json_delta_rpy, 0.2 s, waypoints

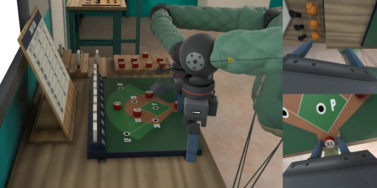R 455 37 856, 0 0 -100, 23 -97 0, 46. L 419 592 1062, 0 0 -100, 0 -100 0, 110. Base. Camera 457 1313 1538, 10 -89 -45, -99 -13 4

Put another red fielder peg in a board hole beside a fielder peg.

{"right": {"position": {"x": 0.0, "y": 0.6, "z": 1.8}, "rotation": {"roll": 0.1, "pitch": 0.0, "yaw": 0.0}}, "left": {"position": {"x": 0.0, "y": -0.1, "z": 0.1}, "rotation": {"roll": 0.1, "pitch": 0.0, "yaw": 0.0}}, "base": {"forward": 0.0, "left": 0.1, "turn_left": 0.0}}
